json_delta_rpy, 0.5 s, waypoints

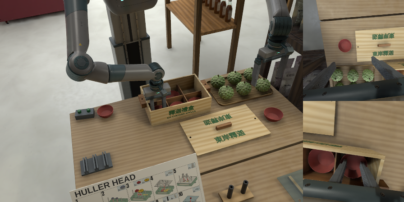R 422 -26 754, 0 0 -100, -10 -99 0, 46. L 624 441 948, 0 0 -100, 0 -100 0, 128. Base. Camera 1349 -341 1692, -72 22 -66, 35 93 -8

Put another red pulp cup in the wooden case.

{"right": {"position": {"x": 0.4, "y": 0.1, "z": -5.1}, "rotation": {"roll": 0.0, "pitch": 0.2, "yaw": 0.0}, "grip": 0.28}, "left": {"position": {"x": 0.0, "y": 0.1, "z": -0.1}}}
